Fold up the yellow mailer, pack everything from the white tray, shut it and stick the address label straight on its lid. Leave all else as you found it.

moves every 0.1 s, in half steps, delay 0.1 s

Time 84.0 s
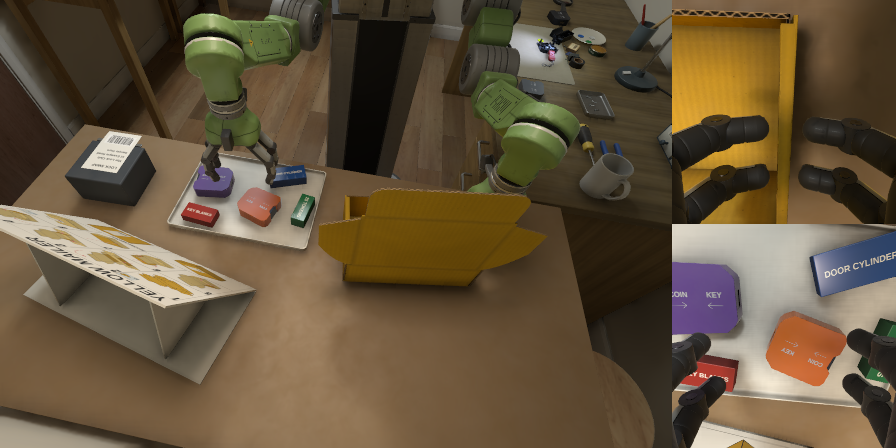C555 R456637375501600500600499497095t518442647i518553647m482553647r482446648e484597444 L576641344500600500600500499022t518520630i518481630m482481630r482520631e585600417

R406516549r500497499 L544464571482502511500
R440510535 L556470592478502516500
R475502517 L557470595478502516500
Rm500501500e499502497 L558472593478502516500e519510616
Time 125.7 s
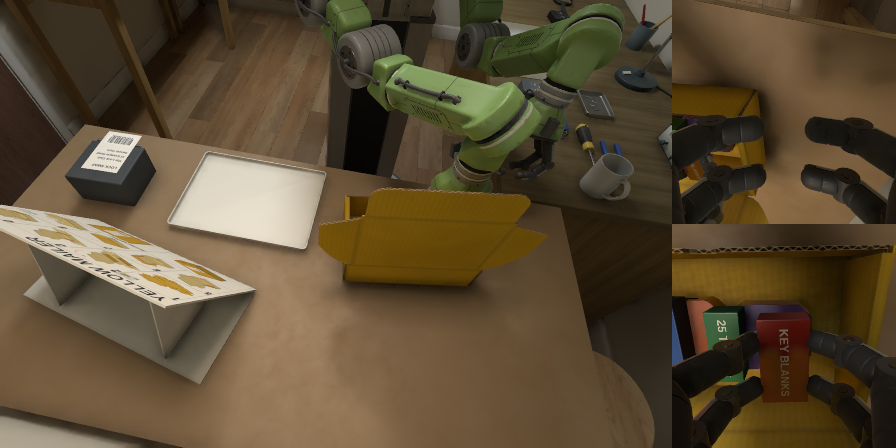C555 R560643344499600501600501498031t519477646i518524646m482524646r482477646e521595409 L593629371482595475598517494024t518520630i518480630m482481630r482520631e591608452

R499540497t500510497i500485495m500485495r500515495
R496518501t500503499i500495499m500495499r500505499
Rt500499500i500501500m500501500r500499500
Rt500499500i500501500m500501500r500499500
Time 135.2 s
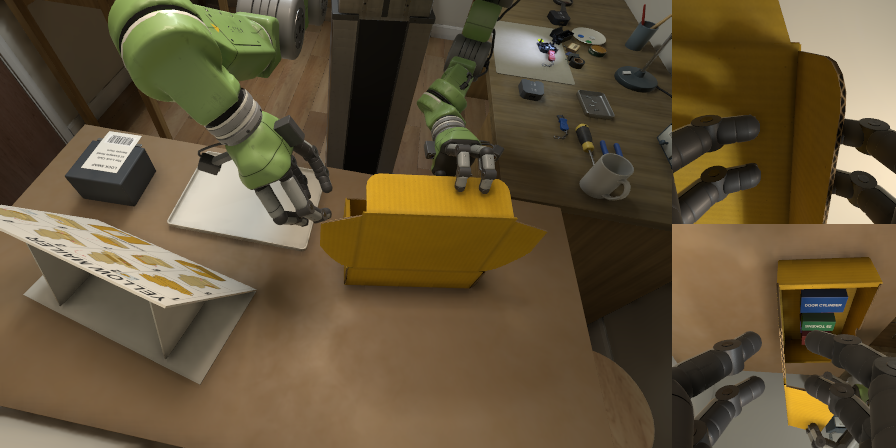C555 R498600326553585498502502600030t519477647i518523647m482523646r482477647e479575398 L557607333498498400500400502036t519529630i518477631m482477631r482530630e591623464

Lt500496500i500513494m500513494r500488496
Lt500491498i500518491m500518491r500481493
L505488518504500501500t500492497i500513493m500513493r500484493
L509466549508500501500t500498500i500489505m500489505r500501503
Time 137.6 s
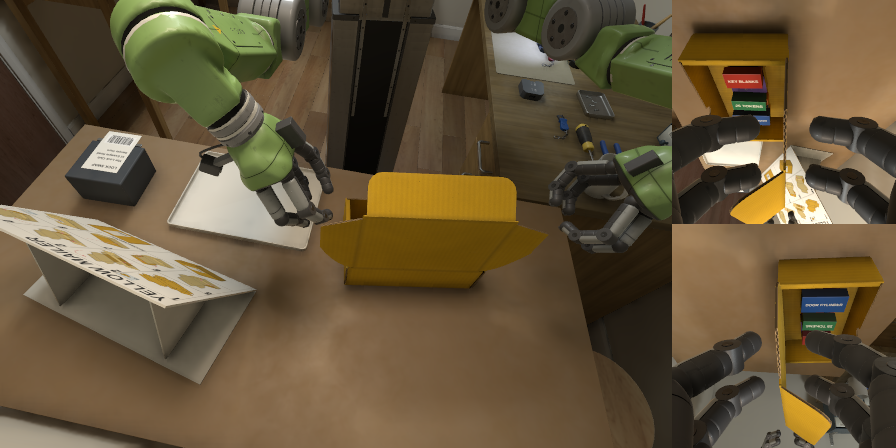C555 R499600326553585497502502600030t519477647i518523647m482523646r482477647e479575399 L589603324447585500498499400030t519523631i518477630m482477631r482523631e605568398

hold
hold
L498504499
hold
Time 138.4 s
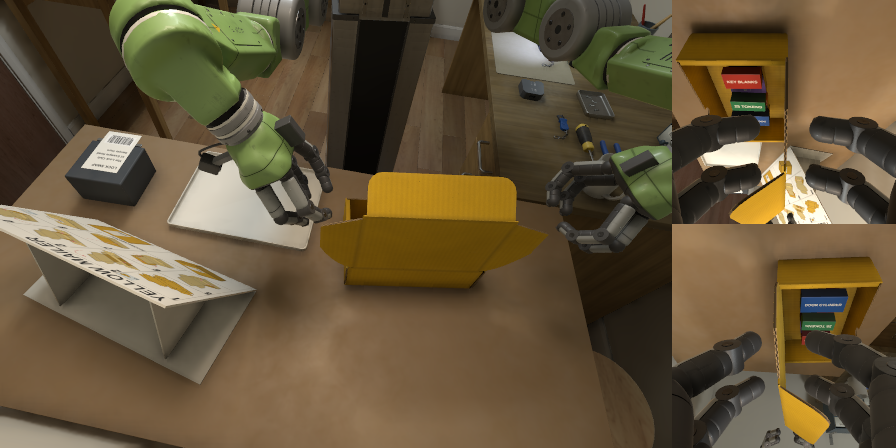C555 R499601326553585497502502600030t519477647i518523647m482523646r482477647e479576399 L588605324447585500498498400030t519523631i518477630m482477631r482523631e604569398

R532548498 L472548503
R533546496 L472546501498498499500
R532546498497500501500 L472544501
R530544499t500503500i500497500m500497500r500503500 L473542504498498499500t500497500i500503500m500503500r500497500
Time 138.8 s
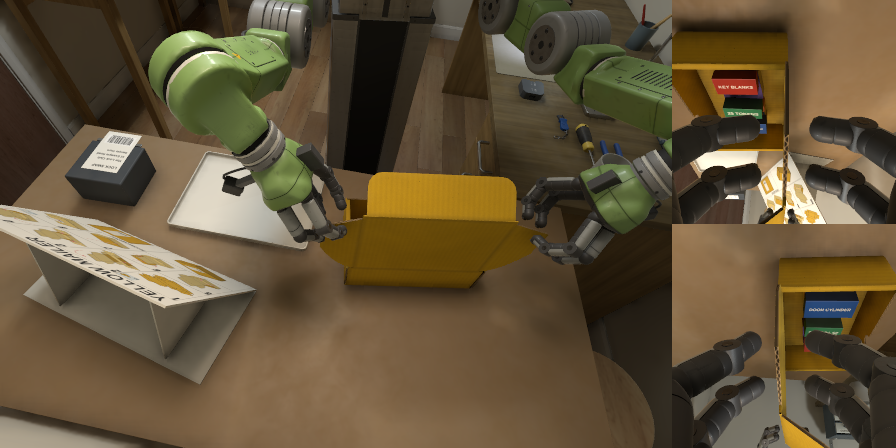C555 R506611325553585498501502600030t519477647i518523647m482523646r482477647e483582400 L582615324447585499499498400030t519523631i518477630m482477631r482523631e602578399

R516526501498500499500t500505500i500495500m500495500r500505500 L484526505t500495500i500505500m500505500r500495500
R506508502t500505500r500505500 Lm500505500r500495500
Rt500505500i500495500m500495500r500505500 Lt500497500i500505500m500505500r500495500
Rt500505500i500495500m500495500r500505500 Lt500498500i500505500m500505500r500495500
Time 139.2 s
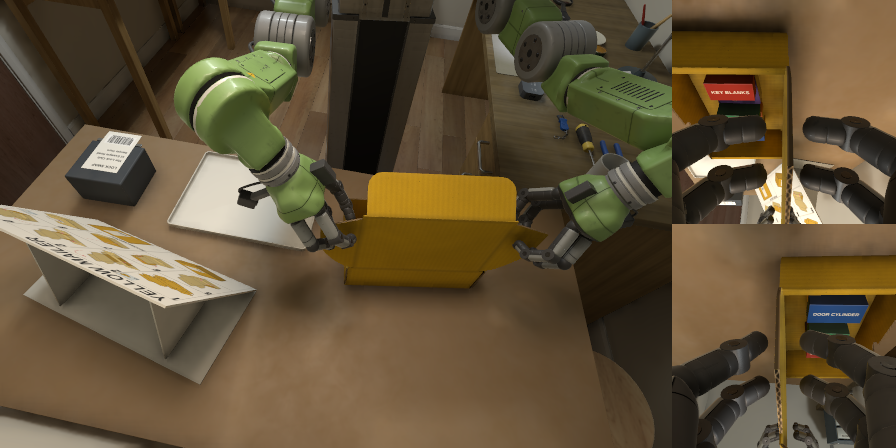C555 R508615325553585497501503600019t519483647i518518647m482518646r482482647e484585400 L580619324447585498500497400020t519518631i518482630m482482631r482518631e600581400

Rt500505500i500495500m500495500r500505500 Lt500498500i500505500m500505500r500495500
Rt500505500i500495500m500495500r500505500 Lt500497500i500505500m500505500r500494500
Rt500505500i500495500m500495500r500505500 Lt500496500i500505500m500505500r500494500
Rt500505500i500495500m500495500r500505500 Lt500496500i500505500m500505500r500494500
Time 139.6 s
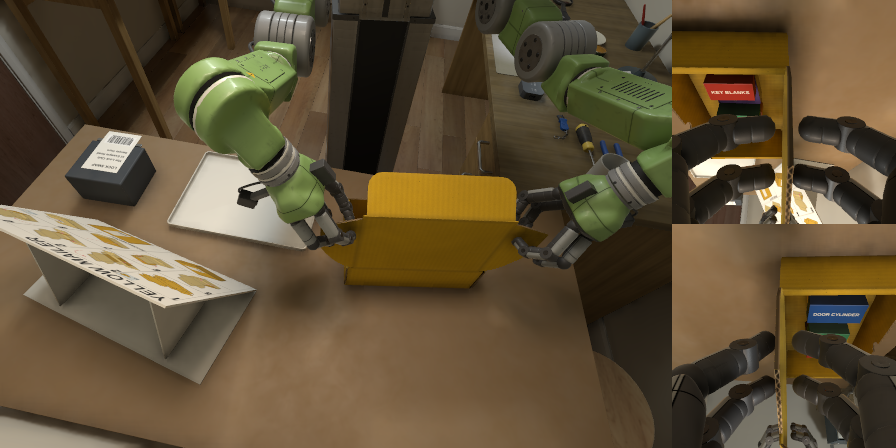C555 R508615325553585497501503600007t519489647i518512647m482512647r482488647e484585400 L580619324447585498500497400011t519515631i518488631m482488631r482511631e600581400

Rt500506500i500495500m500495500r500505500 Lt500496500i500505500m500505500r500494500
Rt500503500i500495500m500495500r500505500 Lt500496500i500505500m500505500r500494500
Rt500499500i500495500m500495500r500505500 Lt500496500i500505500m500502500r500499499
Rt500505497i500494497m500495497r500505497 Lt500495500i500499500m500500499
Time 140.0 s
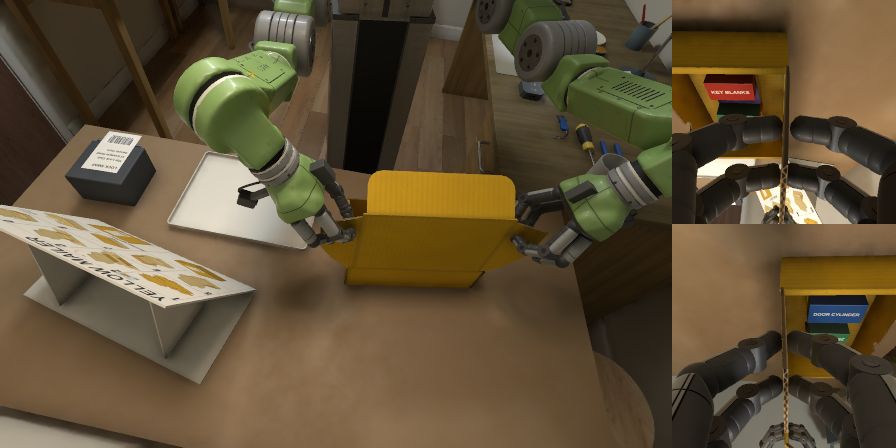C555 R508615325553585497501503600001t519492647i518508647m482508647r482492647e484585400 L580618324447585498500497400001t519510631i518493631m482492631r482508632e601581400

R501500503t500512494i500486492m500486492r500514492 Lt500498499i500499499
Rt500519491i500479488m500479488r500523487 L499500502t500497497i500507496m500507496r500491496
Rt500518491i500477487m500478488r500523487 Lt500495495i500514492m500514492r500486492
R500498506500504500500m500478488 L499498504498496499500t500492494i500517489m500517490r500483490
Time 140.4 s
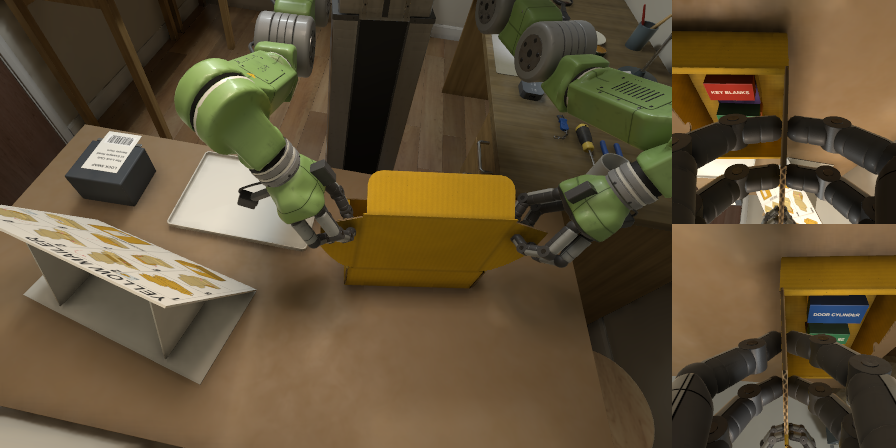C555 R508615325553585497501503600000t519494646i518507646m482507646r482494646e484585400 L580619324447585498500497400000t519508630i518493630m482492630r482507631e600581400

R500498513500528500500 L499498510497472501500i500515490
R503498524499556497500 L498498518499444502500
R506498532497572497500 L496500526499430502500
R510500535497574497500 L493500529497426503500
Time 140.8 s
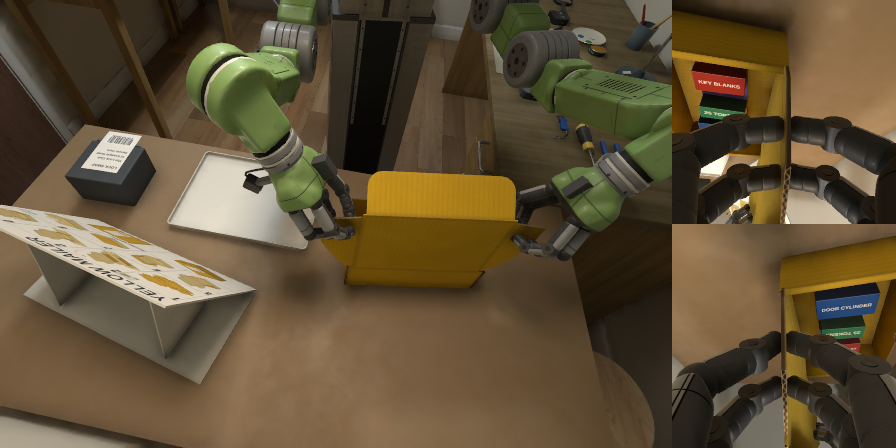C555 R509615327550584479533504594000t519494646i518507646m482507646r482494646e485595410 L580619326450584481531497405000t519508630i518494630m482493630r482507631e599592410

R513500532496576494500 L491500527494424504500
R516502528496578494500 L488502523494422504500
R521502526494578494500 L484502522494422506500
R523504526492578491500 L482504522493422508500
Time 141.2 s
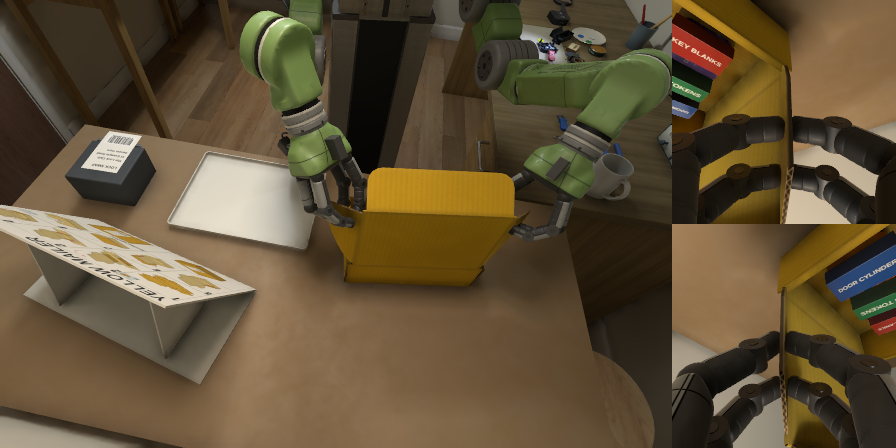C555 R511616332533582453577506564000t519494646i518507646m482507646r482494646e491607426 L578619330466582453576495435000t519508630i518494630m482493631r482507631e593605427

R525504525490578491500 L480504521493422508500
R527504521490578491500 L479504518491422510500
R528506518489576488500 L478506516488424511500
R525508519483570488500 L480508517484430511500
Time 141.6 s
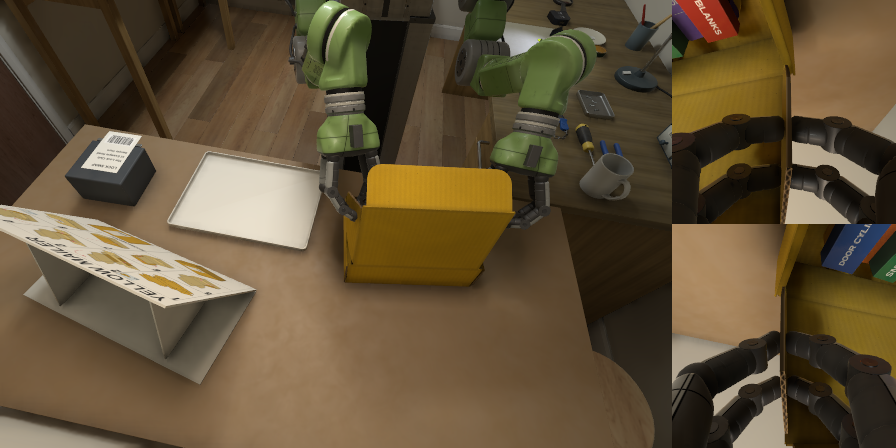C555 R515616336507577436599503514000t519494646i518507646m482507646r482494646e496613437 L575619333491576436599498484000t519508630i518494630m482493631r482507631e587612439

R516518528470544490500 L487516525472454510500
R506530540455518496500 L496526537458482505500
R501540549448504500500 L500534544447498501500
R499546548443500500500 L501540542443500500500
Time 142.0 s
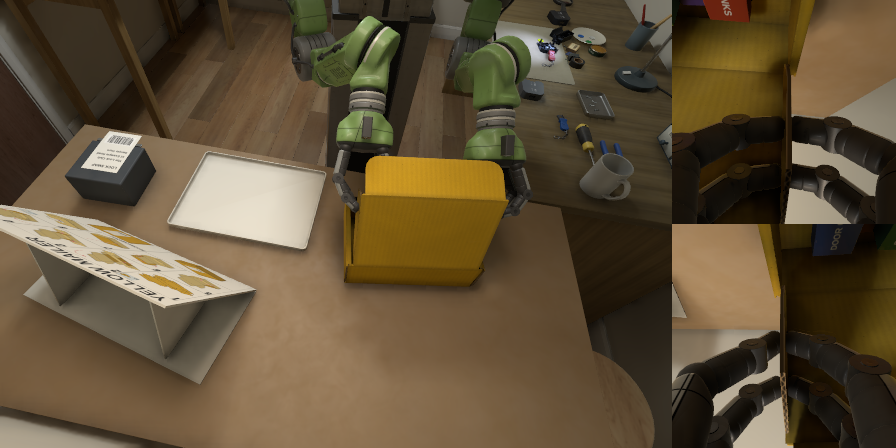C555 R517621343495556417600499494000t519494646i518507646m482507646r482494646e492621457 L574623339502556417600502504000t519508630i518494630m482493631r482507631e589620459

R497550541441498500500 L503544537444500498500
R497554535442496502500 L504546533444502498500
R499550527451496503500i500478488m500476487r500520489 L502544526450504498500
R499544521459496503500 L503540518459502497500
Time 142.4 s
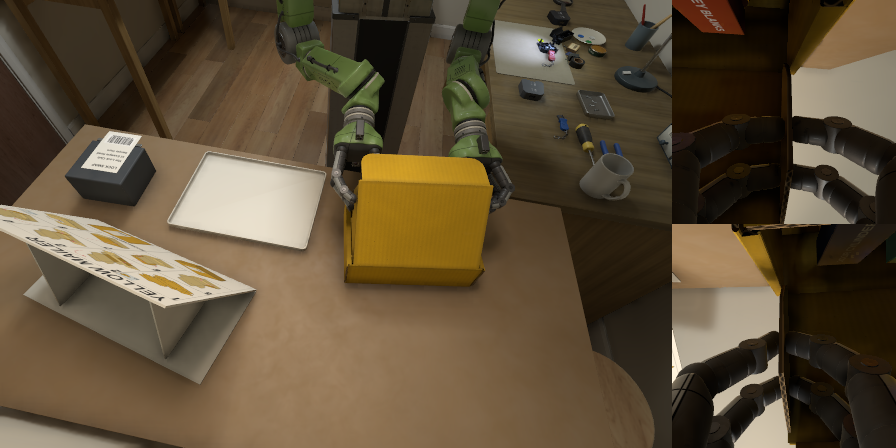C555 R517629350497521402600498496000t518494646i518507646m482508646r482495646e480624477 L574630346502521402600502502000t519508630i518494630m482493631r482507631e595623480

R502536513468496502500 L500532513469502498500
R502524507 L498522506484502499500
R501510503494498500500
L501504498
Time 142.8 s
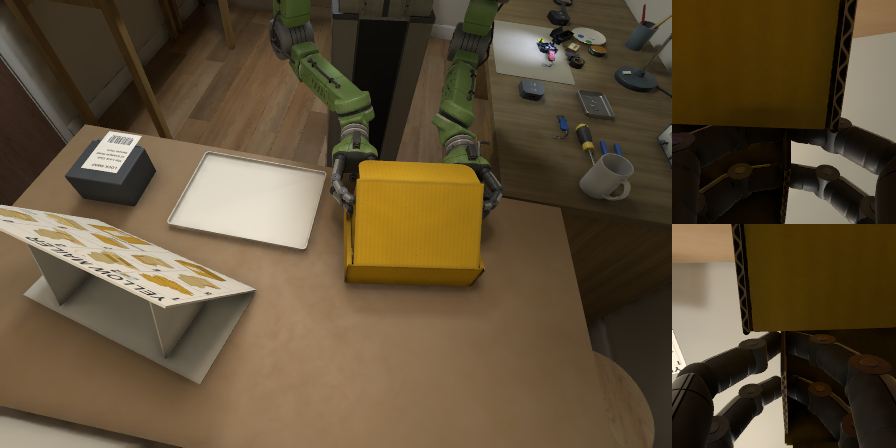C555 R517633352499507400600498499000t519494646i518507646m482507646r482494646e478624480 L574633348500507400600502500000t519508630i518494630m482493631r482507632e596625484

hold
Rt500511495i500485493m500485493r500515493 Lt500495497i500510494m500510493r500488493
Rt500503499i500496499m500496499r500504499 Lt500499500i500503499m500503499r500497499
Rt500499500i500501500m500501500r500499500 Lt500501500i500499500m500499500r500501500
Rt500499500i500501500m500501500r500499500 Lt500501500i500498500m500498500r500501500
Rt500499499i500502499m500502499r500499499 Lt500502500i500498500m500498500r500501500
